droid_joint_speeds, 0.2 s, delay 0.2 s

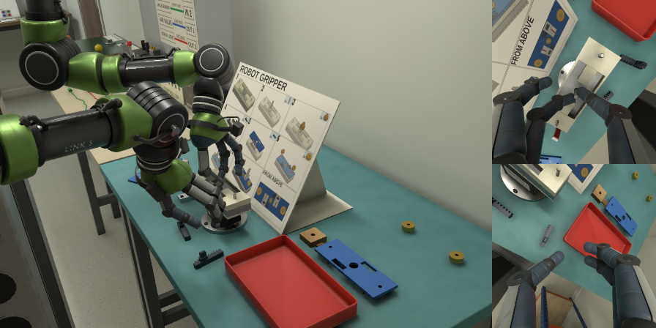R joints -29 -43 126 23 -75 57, 232 -129 132, 49 -1 -87, 68 -62 39, 29, tips 0 -24 145, 12 23 147, -12 23 147. L joints -25 -14 106 35 -103 60, 318 39 112, 15 -9 -98, -83 -56 -7, 17, tips 0 12 145, 12 -40 147, -12 -4 144. Torso joints 795. Base. Camera 88 -821 584, 28 85 -45, 93 -35 -7

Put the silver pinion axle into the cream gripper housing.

[0.00, 0.00, 0.00, 0.00, 0.00, 0.00, 0.77, 0.000, 0.000, 0.000, 0.000, 0.000, 0.000, 0.000, 0.000, 0.000, 0.00, 0.00, -0.01, 0.00, 0.01, 0.00, 0.98, 0.000, 0.000, 0.000, 0.000, 0.000, 0.000, 0.000, 0.000, 0.000, 0.000, 0.000, 0.000, 0.00]
